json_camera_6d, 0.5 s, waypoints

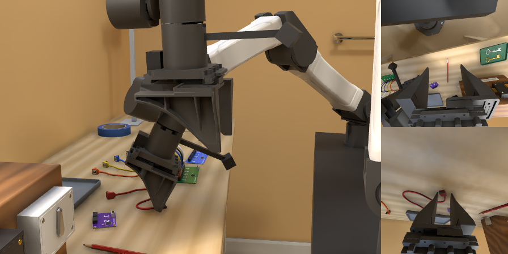R -58 145 795, -41 89 17, 4 21 -98, 29. L 41 10 545, 5 97 25, -26 25 -93, 75. Camera 322, 0 -98 -21
{"right": {"position": [-0.058, 0.145, 0.795], "rotation": [0.909, 0.399, 0.122, 0.040, 0.209, -0.977], "gripper": 0.029}, "left": {"position": [0.041, 0.010, 0.545], "rotation": [0.963, 0.014, -0.269, -0.264, 0.252, -0.931], "gripper": 0.075}}

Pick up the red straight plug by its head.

{"right": {"position": [-0.052, 0.130, 0.792], "rotation": [0.884, 0.362, 0.295, 0.231, 0.211, -0.950], "gripper": 0.029}, "left": {"position": [0.041, 0.010, 0.545], "rotation": [0.963, 0.014, -0.269, -0.264, 0.252, -0.931], "gripper": 0.075}}
